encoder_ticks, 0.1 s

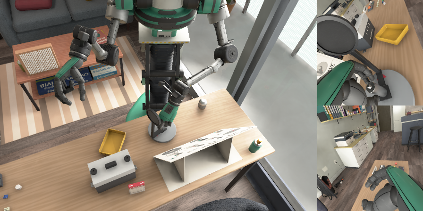R joints 47 13 6 102 -4 -90 70, 622 -348 496, 69 30 -66, 41 -91 1, 27, tips 15 26 125, 24 67 126, 7 68 126, -10 40 66, -21 39 59. L joints 37 23 -62 90 30 -54 20, 466 -21 88, -1 -1 -100, -78 62 0, 33, tips 15 -23 124, 24 -71 125, 6 -70 125, -10 -41 62, -21 -39 57. Torso joints 364. Base. Camera 1107 -125 1109, -59 7 -80, 5 100 4
2578,2198,2117,3209,2004,1021,2846,27,15,26,125,24,67,126,7,68,126,-10,40,66,-21,39,59,2464,2314,1343,3077,2394,1436,2272,33,15,-23,124,24,-71,125,6,-70,125,-10,-41,62,-21,-39,57,364,0,0,2048

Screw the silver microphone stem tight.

2578,2198,2118,3208,2004,1022,2846,28,15,26,124,24,67,126,7,69,125,-10,40,66,-21,39,59,2391,2232,1388,3092,2114,1274,2604,33,14,-23,124,24,-70,125,7,-70,125,-10,-41,65,-21,-39,59,364,0,0,2048
